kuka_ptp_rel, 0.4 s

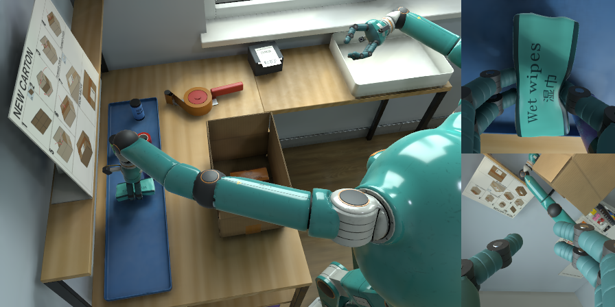R joints 52 75 -19 83 -17 77 -35, 509 -254 294, 1 100 -4, -75 -1 -67, 30, tips 0 -24 145, 12 23 146, -12 24 147. L joints 92 62 -75 31 -87 78 -39, 628 538 53, 4 9 -99, 88 -47 -1, 33, tips 0 26 146, 12 -25 147, -12 -24 146. Torso joints 412. Base. Camera -88 672 1144, 48 -34 -81, -60 -80 -2

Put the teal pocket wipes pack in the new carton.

R: PTP_REL {A1 0.07, A2 -0.03, A3 -0.04, A4 -0.02, A5 -0.04, A6 -0.01, A7 0.03}
L: PTP_REL {A1 6.29, A2 8.73, A3 0.73, A4 19.23, A5 -0.62, A6 7.94, A7 12.29}
L: GRIP(20.4)
L: SET_thumb({thumb_x 0.0, thumb_y 1.7, thumb_z -0.2})
L: SET_index({index_x 0.0, index_y -1.2, index_z -0.3})
L: SET_middle({middle_x 0.0, middle_y -1.2, middle_z 0.5})
